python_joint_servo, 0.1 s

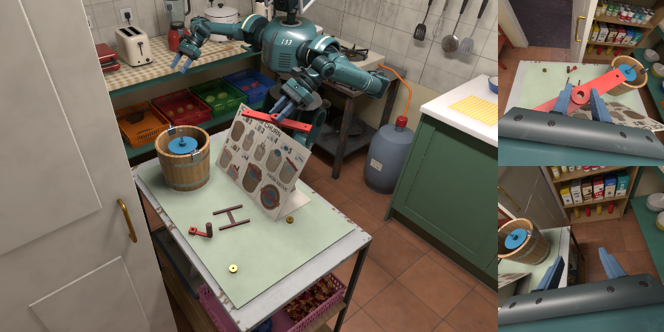R joints 81 71 -65 132 -124 78 60, 486 -272 1145, 77 0 -64, 0 -100 0, 65. L joints 95 74 -68 92 -86 66 -3, 563 402 1226, 72 -27 -64, -36 -93 -1, 33. Torso joints 435. Base. Camera 1313 1044 1835, -53 -55 -64, -71 70 0
right.servo_j([1.420, 1.242, -1.136, 2.296, -2.165, 1.363, 1.047])
right.gripper.move(0.065)
left.servo_j([1.653, 1.295, -1.190, 1.599, -1.501, 1.153, -0.054])
left.gripper.move(0.033)
torso.move(0.435)
base.move(0.000, 0.000, 0.000)

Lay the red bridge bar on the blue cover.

right.servo_j([1.419, 1.245, -1.136, 2.297, -2.164, 1.361, 1.047])
left.servo_j([1.687, 1.204, -1.155, 1.580, -1.459, 1.211, -0.079])
left.gripper.move(0.000)
